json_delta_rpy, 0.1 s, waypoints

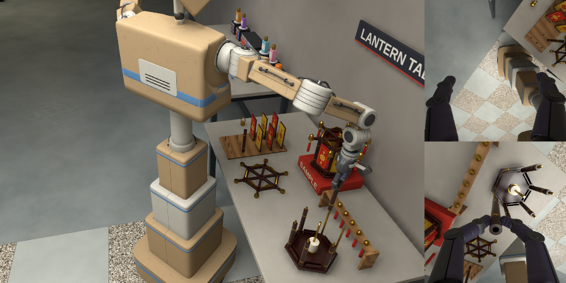R 82 -700 328, 0 0 -100, -98 18 1, 11, tips 0 -14 146, 0 14 146. L 352 280 572, 0 0 -100, 0 -100 0, 126, tips 0 75 146, 0 -74 147. Base. Camera -935 -845 1231, 64 46 -62, 60 -80 2

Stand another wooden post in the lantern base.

{"right": {"position": {"x": 2.5, "y": -0.2, "z": -15.3}, "rotation": {"roll": -0.2, "pitch": -0.1, "yaw": -0.7}, "grip": 0.00, "thumb": {"thumb_x": 0.0, "thumb_y": 10.5, "thumb_z": -4.1}, "index": {"index_x": 0.0, "index_y": -15.5, "index_z": -6.7}}, "left": {"position": {"x": -0.2, "y": -0.2, "z": 0.2}, "rotation": {"roll": 0.0, "pitch": -0.1, "yaw": 0.0}}, "base": {"forward": 0.1, "left": 0.2, "turn_left": 0.0}}
